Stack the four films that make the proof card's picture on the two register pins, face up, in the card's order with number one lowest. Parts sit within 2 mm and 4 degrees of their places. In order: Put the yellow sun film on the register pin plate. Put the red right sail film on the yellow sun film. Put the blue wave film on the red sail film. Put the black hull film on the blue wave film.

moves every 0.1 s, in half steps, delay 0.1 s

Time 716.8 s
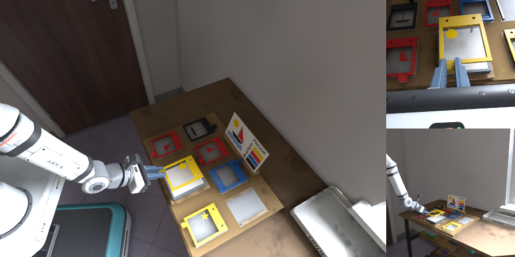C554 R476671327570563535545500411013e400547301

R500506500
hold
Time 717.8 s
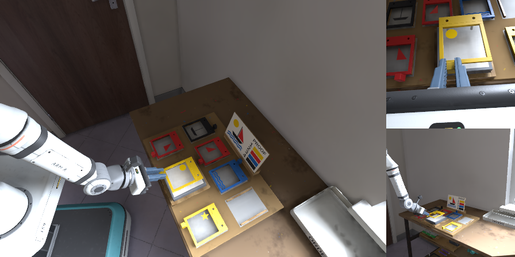C554 R476674327570563535545500411013e403549301

R500510500
R500512500
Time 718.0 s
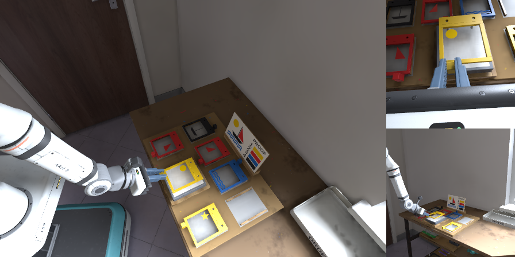C554 R476675327570562535545500411013e404550301

R498512500
R498510500
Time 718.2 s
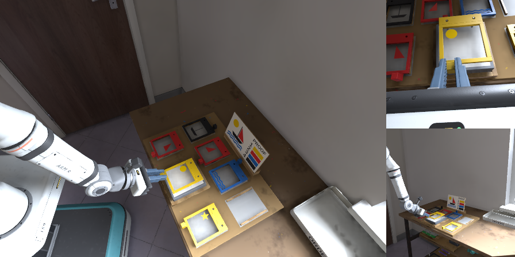C554 R476677327570562535545500411013e405551302

R500510500
R500510500
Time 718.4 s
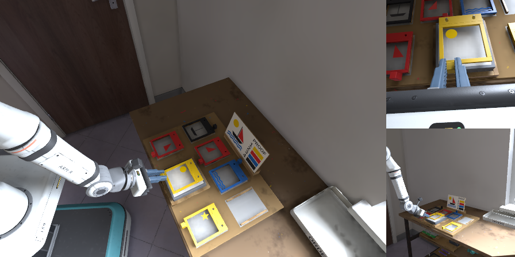C554 R476678327570562535545500411013e407552302

R500512500
R500512500
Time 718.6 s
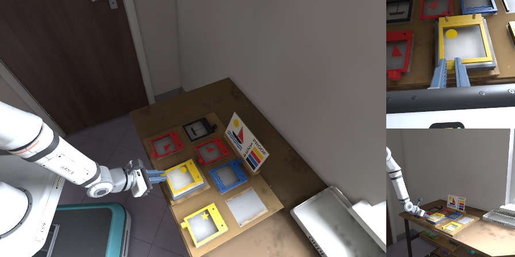C554 R476679327570563535545500411013e408553302

R500510500
R500508500
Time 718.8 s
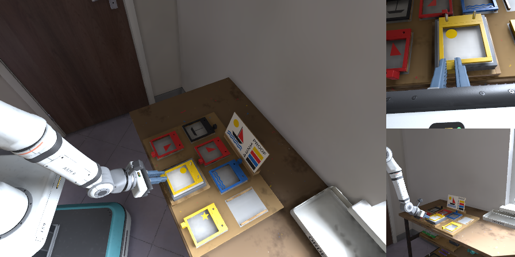C554 R476680327570563535545500411013e409554302

hold
hold
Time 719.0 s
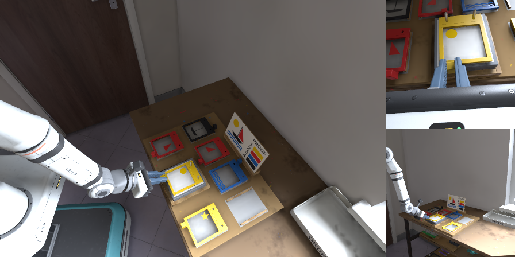C554 R476681327570562535545500411013e410554302

hold
R500500500500500500520
hold
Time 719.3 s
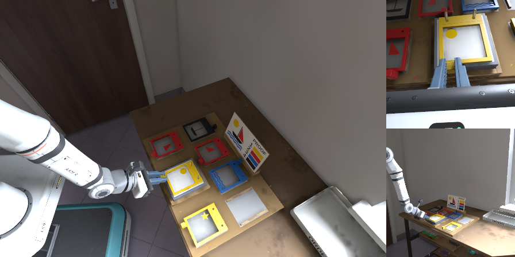C554 R476681327570562535545500411013e410554302

hold
hold
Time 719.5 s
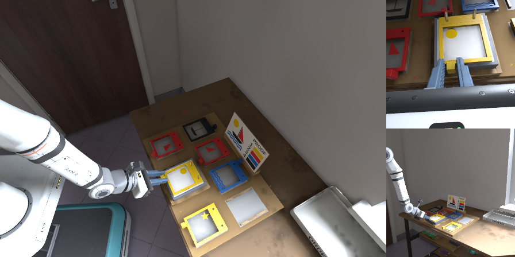C554 R476681327570562535545500411024e410554302

hold
hold
